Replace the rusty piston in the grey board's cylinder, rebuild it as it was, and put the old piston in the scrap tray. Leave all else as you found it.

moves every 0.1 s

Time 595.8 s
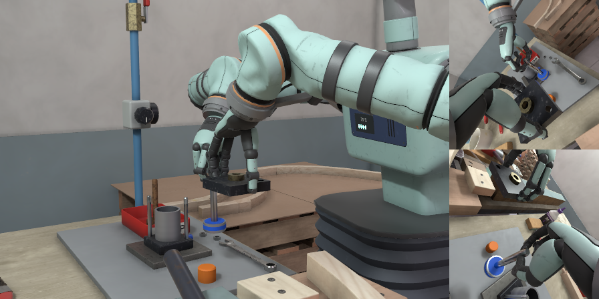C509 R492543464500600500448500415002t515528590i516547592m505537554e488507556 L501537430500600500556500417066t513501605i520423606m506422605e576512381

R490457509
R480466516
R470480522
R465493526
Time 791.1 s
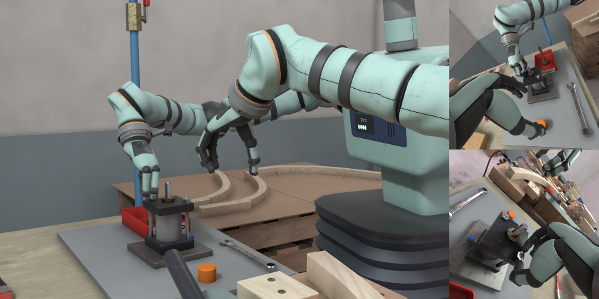C509 R463558480500600500535500406010t514521591i515550592m506536562e492527561 L501536449513597522586500448060t512497604i520424605m505425605e571510382

Rt500499500i499507500
Rt501502500
Rt501503500
hold
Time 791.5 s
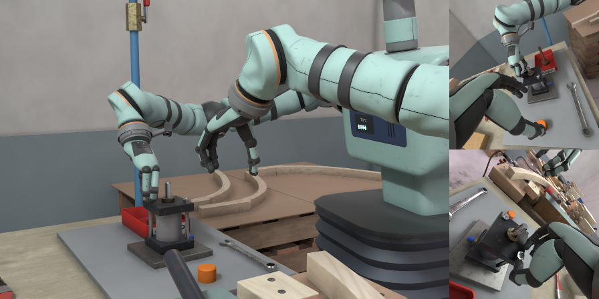C509 R463558480500600500535500406012t514522591i514556592m506536562e492527561 L501536449513597522586500448060t512497604i520424605m505425605e571510382

hold
R501493501 L500501500501496500500
R501486502 L499504498503492500500
R501473504 L499506497504488500500
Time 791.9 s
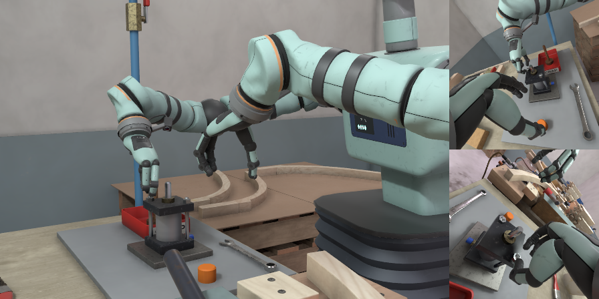C509 R463554480500600500535500406011t514522591i514556592m506536562e491526561 L500537448511596526590502456060t512497604i520424605m505425605e572511382

R501464506500502499500 L499507497504485500500
R500471510500508497500 L499508497505484501500
R500484515500514495500t500499500i500501500 L499509497505483501500
R499492519499516494500 L498509497505483500500
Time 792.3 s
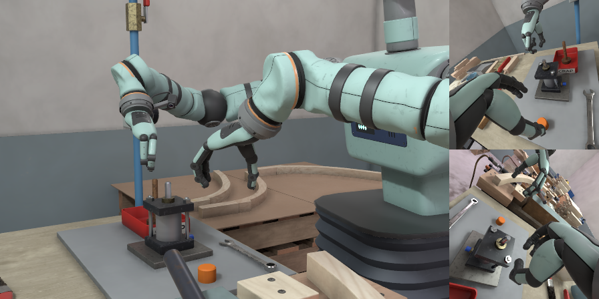C509 R463544485505600499521498402012t514522591i514556592m506536562e490520567 L499541446503594535598504480060t512497604i520424605m505425605e577512380

R498495521499516493500i500502500 L498508497505484500500
R499495521499517493500t500499500 L498508497505484500500
R499495520499517494500t500498500 L499508497505484501500
R499495520499517494500 L499509496505483501500
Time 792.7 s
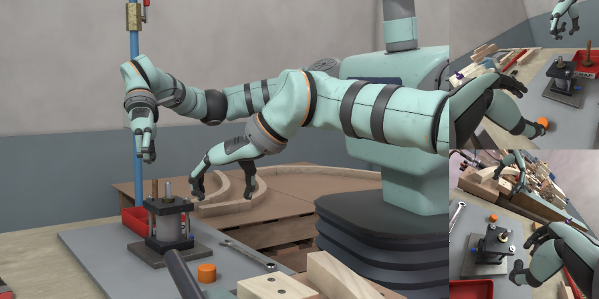C509 R462542494514599495494496400014t514521591i514558592m506536562e491520578 L497546445493590542600505505060t512497604i520424605m505425605e581515380

R500495520499516493500i500501500 L499509496506483500500
R500495521499516493500 L499509497506484500500
R499495521500516494500t500499500i500502500 L499509497505484500500
R499495520500517494500 L499509498505483500500
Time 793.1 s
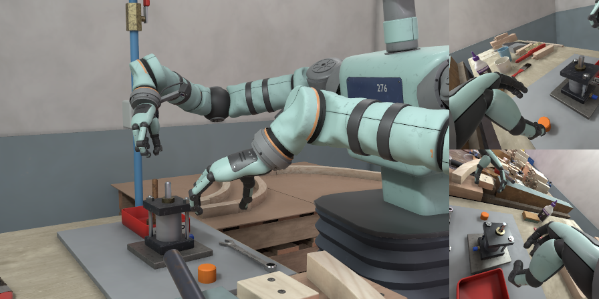C509 R462540502521597489469496405015t514520591i514559592m506536562e494519589 L496550443482586547595503530060t512497604i520424605m505425605e582519380

R499495520499517493500t499498500i499501500 L499509498505483501500
R499495521499516494500 L499509498505484501500
R500495520500516494500i500501500 L500510498505485500500
R500495516500513495500i500501500 L500520498503488500500
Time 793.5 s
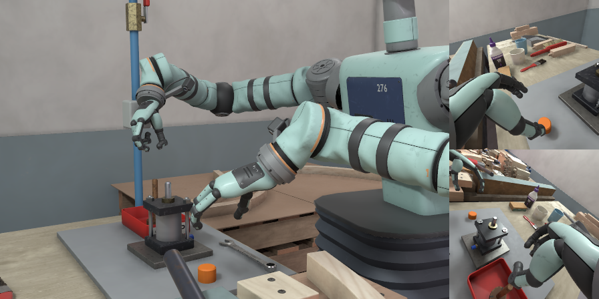C509 R461539511527595482446499416017t514518591i514560592m506536562e497516599 L495555442470582548586501552060t512497604i520424605m505425605e582526381

R500496512499510496500 L499531498502493500500
R500498507 L499532499501497500500
L501526500
R501498500500500500500 L502515500
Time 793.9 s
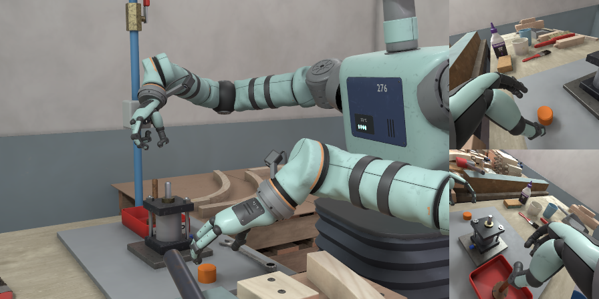C509 R461539513528594480441500419018t514518591i514561592m506536562e499515603 L495568442468582548583500555060t512497604i520424605m505425605e584535384

L501504500
hold
hold
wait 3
R502499499
